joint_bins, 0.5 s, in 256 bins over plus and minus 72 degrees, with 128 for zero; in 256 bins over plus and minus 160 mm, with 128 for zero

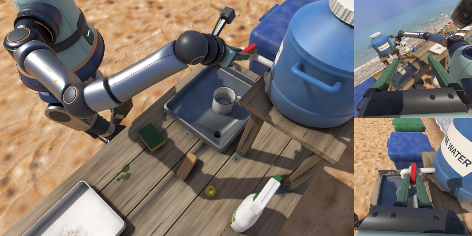R joints 91 50 -65 64 -79 63 -25, 662 -303 343, 66 49 -57, 59 -81 0, 16. L joints 83 46 -3 126 -61 82 9, 252 113 539, 26 -93 -25, -95 -20 -23, 80. Torso joints 350. Camera 478 -798 807, -1 54 -84, 100 -5 -4

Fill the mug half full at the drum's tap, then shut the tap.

131 116 133 97 140 145 95 31 128 128 128 128 128 128 128 255 128
